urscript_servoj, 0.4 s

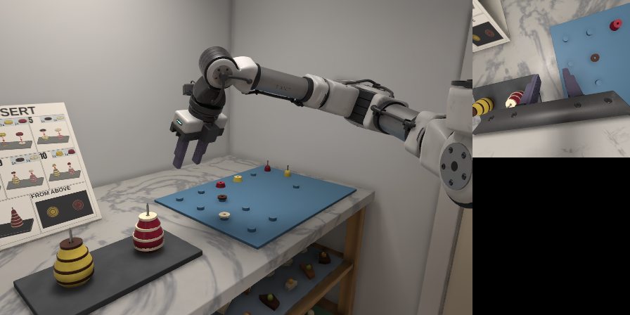R joints 44 94 -75 112 -103 91 64, 774 101 153, 43 3 -90, 5 -100 -1, 44. Torso joints 617. Base. Camera 174 530 352, 70 -67 -25, -69 -72 2
servoj([0.7607, 1.6492, -1.3150, 1.9474, -1.8035, 1.5821, 1.1201])
rq_move(153)
set_torso([0.617])
set_base([0.000, 0.000, 0.0000])

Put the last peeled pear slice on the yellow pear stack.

servoj([0.9158, 1.5910, -1.3463, 1.8503, -1.8291, 1.4894, 0.8742])
